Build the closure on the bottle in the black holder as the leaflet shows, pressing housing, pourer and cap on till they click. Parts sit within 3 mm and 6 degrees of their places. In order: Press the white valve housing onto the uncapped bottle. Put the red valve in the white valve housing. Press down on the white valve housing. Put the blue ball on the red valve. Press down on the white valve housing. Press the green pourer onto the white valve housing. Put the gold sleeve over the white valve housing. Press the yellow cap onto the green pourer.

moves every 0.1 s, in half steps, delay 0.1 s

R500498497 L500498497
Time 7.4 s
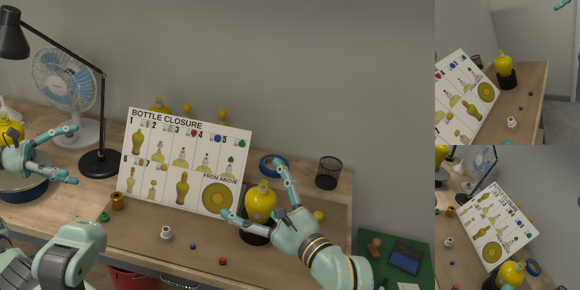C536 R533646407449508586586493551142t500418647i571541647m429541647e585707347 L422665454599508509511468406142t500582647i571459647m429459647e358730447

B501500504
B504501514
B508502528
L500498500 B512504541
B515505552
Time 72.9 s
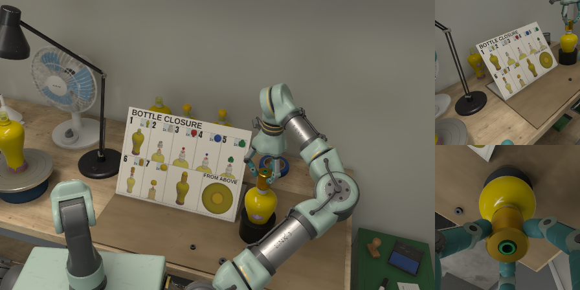C536 R547690479500600500599500486036t500474646i522513646m477513646e576655419 L367665444578508562560468427142t500582647i571459647m429459647e318730404

Rt500501500i499500500m501500500
Rt500498500i501501500m499501500
Rt500497500i502501500m498501500
R502500497i502501500m498501500
hold
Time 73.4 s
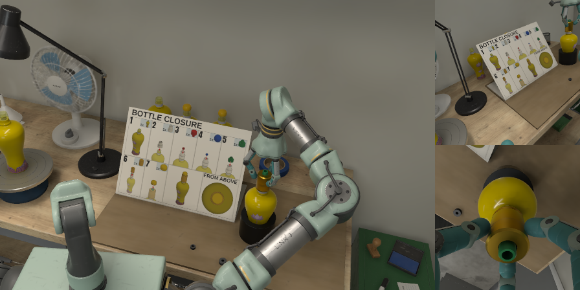C536 R547692479500600500599500486040t500471646i524514646m476514646e577656419 L367665444578508562560468427142t500582647i571459647m429459647e318730404

Rm499501500
Rt500499500i501501500m499501500
R500496497i501501500m499501500
Rt500499500
R498496499i501500500m499500500
Rt500499500
hold
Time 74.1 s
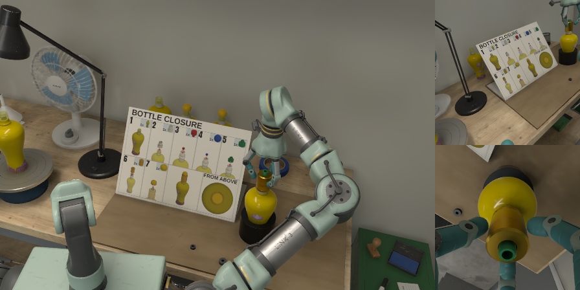C536 R547692479500600500599500486045t500470646i526515646m474515646e577656419 L367665444578508562560468427142t500582647i571459647m429459647e318730404

hold
R500484497
R501470498
R508458509500502500500
R517460521500504500500
R534478534500508500500
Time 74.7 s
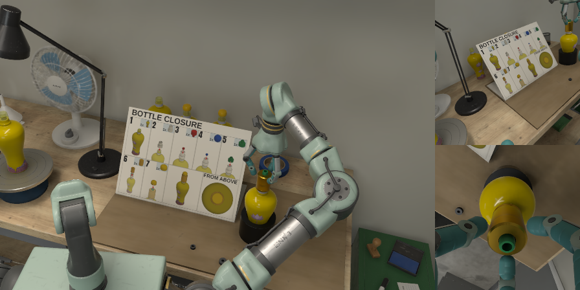C536 R548688479500600500599500486046t500469646i527515646m473515646e575653419 L367665444578508562560468427142t500582647i571459647m429459647e318730404

R553502543498512499500i499500500
R574530544498516499500t500504499i495497499m505497499
R589550545500518497500t500499500i499500500m500501500
R600564541500520497500t500503500i496497499m505498499
R602572538500522497500t500499501i502501501m499501501
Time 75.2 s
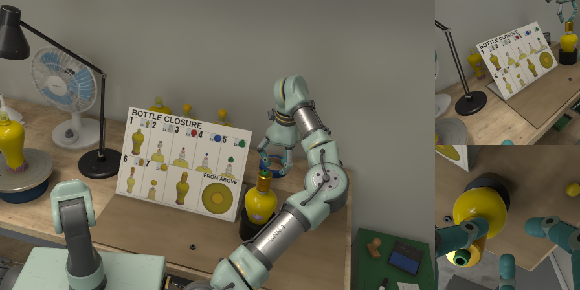C536 R560690489500600499597500476041t500471646i524514646m475514646e572653423 L367665444578508562560468427142t500582647i571459647m429459647e318730404

R600578531500522497500
R595582525501522498500
R589590518503522500500i501501500
R586596513504522501500m499500500
R580602508504520501500
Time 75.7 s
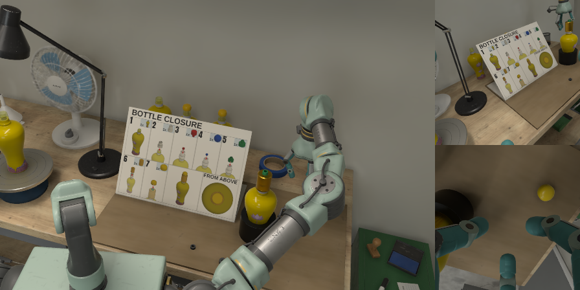C536 R581708496501600498592499460043t500470647i526515647m475515647e574664428 L367665444578508562560468427142t500582647i571459647m429459647e318730404

R574604506503516500500
R565604504502512501500
R558600504502510501500
R540582503
R524560501501504498500
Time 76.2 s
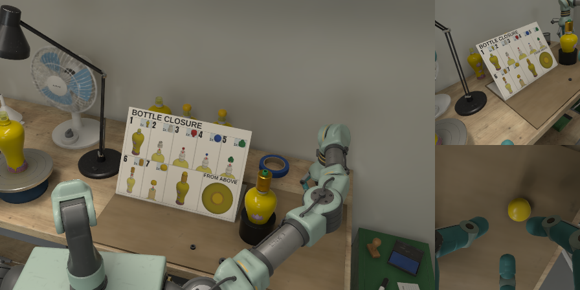C536 R598731498499600499586501449044t500470647i526515647m474515647e576678431 L367665444578508562560468427142t500582647i571459647m429459647e318730404

R510532500
hold
hold
hold
hold
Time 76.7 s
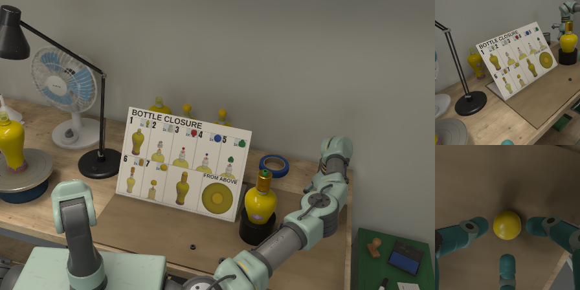C536 R601740499500600500585500448044t500470647i526515647m474515647e575683433 L367665444578508562560468427142t500582647i571459647m429459647e318730404

R499512494
R498526493501502498500
R499530492
R499522494t500505500i496498500m504498500
R500512497i495497500m505497500
R498506499t500506500
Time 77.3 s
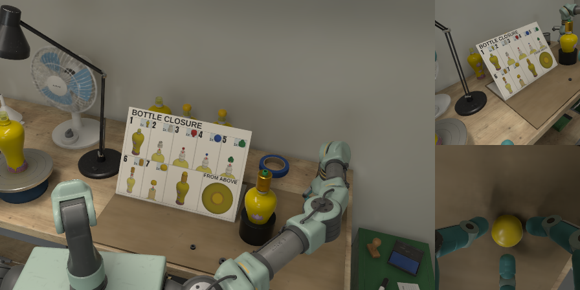C536 R601744498501600500585500447042t500471647i525515647m475515647e577685431 L367665444578508562560468427142t500582647i571459647m429459647e318730404

Rt500506500i495497500m505497500
R498500496t500506500i495497500m505497500
Rt500506500i495497500m505497500
Rt500501499i499499499m501499499
Rt500504498i495497497m506496497
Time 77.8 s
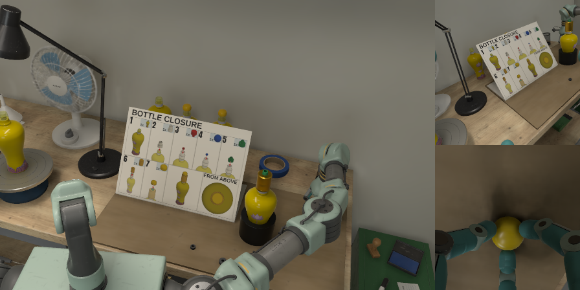C536 R601745498500600500585500447027t500479647i519511647m481511647e577686431 L367665444578508562560468427142t500582647i571459647m429459647e318730404

R500496497t500508496i490494495m511494495
R500484497t500511496i487493494m513492494
R497466498t500510496
R486442492m512493494
R474420485500502500500
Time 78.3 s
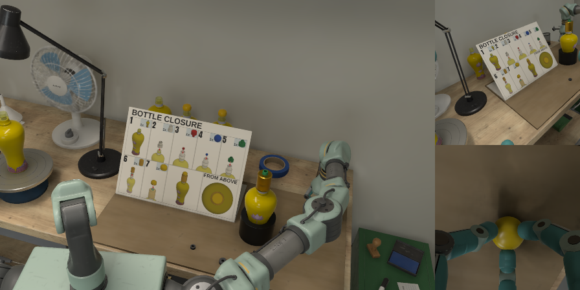C536 R601742498500600500585500447024t500480646i518510646m482510647e577684431 L367665444578508562560468427142t500582647i571459647m429459647e318730404

R460402477500504500500
R451390472
R442386471500504500500
R436386471503506500500e504450475
R431388475504508498500
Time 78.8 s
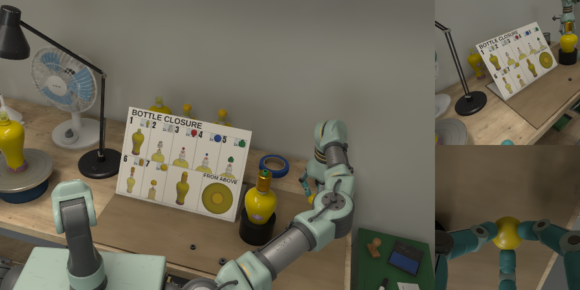C536 R591720493501600501583500445024t500480646i518510646m482510646e580673424 L367665444578508562560468427142t500582647i571459647m429459647e318730404

R430388476504508498500
R428390475503506500500
R425394473503506500500
R419398471500504500500
R416402468497504500500
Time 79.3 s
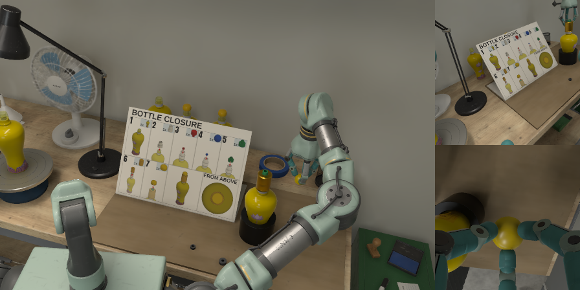C536 R575696488502600504580501440024t500480646i518510646m482510646e579661419 L367665444578508562560468427142t500582647i571459647m429459647e318730404

R411408465495504504500
R411414465495504504500
R413430466495504504500
R422448470496504502500
R438476475
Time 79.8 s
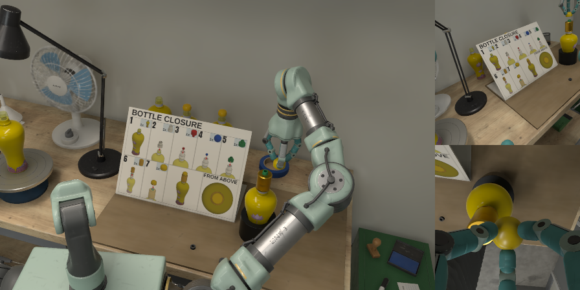C536 R555678481501600501579500438024t500480646i518510646m482510646e572648418 L367665444578508562560468427142t500582647i571459647m429459647e318730404

R458498483499504502500
R479508489
hold
hold
hold
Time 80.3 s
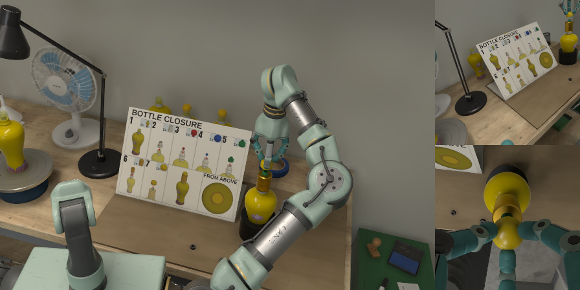C536 R547677479500600500577500436024t500480646i518510646m482510646e571647419 L367665444578508562560468427142t500582647i571459647m429459647e318730404

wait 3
R501500498
hold
R502500497
R502498497
hold
hold
